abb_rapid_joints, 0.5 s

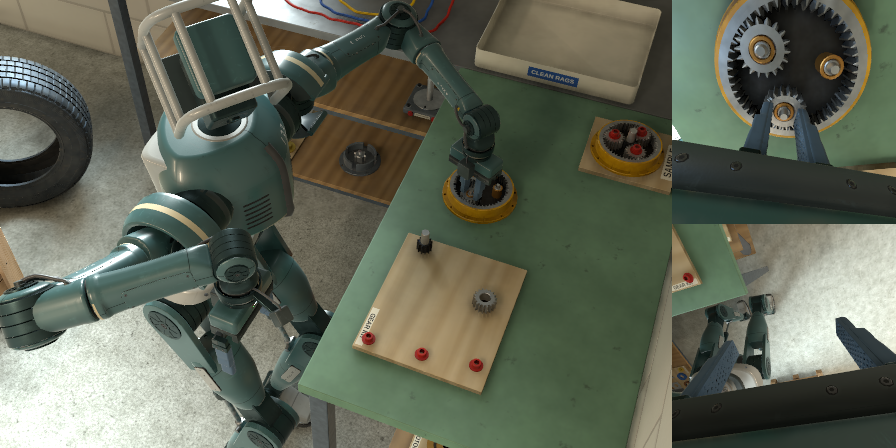R joints 18 117 16 127 -48 99 -140, 257 -327 335, 0 0 -100, 0 -100 0, 110. L joints 85 74 -99 107 -95 77 -76, 405 378 49, 0 0 -100, 95 -32 0, 25. Torso joints 411. Base. Camera 730 -944 1500, -29 58 -76, 90 43 -2
T_ROB_R: MoveAbsJ [17.6,117.5,15.8,126.6,-47.8,98.9,-140.4], vmax, fine, tool0;
T_ROB_R: g_MoveTo 110.0;
T_ROB_L: MoveAbsJ [85.1,74.3,-99.3,106.5,-95.1,77.1,-75.8], vmax, fine, tool0;
T_ROB_L: g_MoveTo 25.3;
Set_torso [410.9];
Set_base [0.0,0.0,0.0];

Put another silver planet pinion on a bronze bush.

T_ROB_R: MoveAbsJ [17.5,117.6,16.0,126.4,-47.6,99.0,-140.5], vmax, fine, tool0;
T_ROB_L: MoveAbsJ [88.0,74.8,-101.6,107.5,-94.3,77.5,-75.4], vmax, fine, tool0;
T_ROB_L: g_MoveTo 25.1;
Set_torso [409.9];
Set_base [0.0,0.1,0.0];
